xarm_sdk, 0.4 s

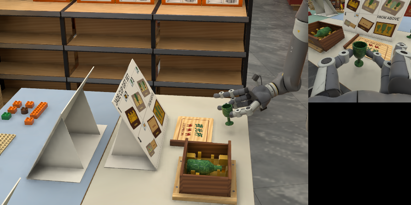R 514 -86 97, 57 76 -31, 79 -61 -6, 35, tips 0 -30 175, 30 107 171, 0 28 177, -30 107 171. Camera -160 1518 951, 49 -76 -43, -84 -54 -1
arm.set_servo_cartesian([514.0, -86.0, 97.3, -168.8, -71.7, 41.5])
arm.set_gripper_position(195)
arm.move_thumb(0.0, -30.4, 175.3)
arm.move_index(30.3, 107.4, 170.7)
arm.move_middle(0.0, 27.8, 177.4)
arm.move_ring(-30.3, 107.3, 170.7)

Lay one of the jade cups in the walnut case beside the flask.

arm.set_servo_cartesian([508.9, -20.5, 134.7, -163.0, -50.2, 39.7])
arm.set_gripper_position(111)
arm.move_thumb(0.0, -19.1, 172.4)
arm.move_index(30.3, 108.9, 169.5)
arm.move_middle(0.0, 10.6, 172.3)
arm.move_ring(-30.3, 109.1, 169.4)
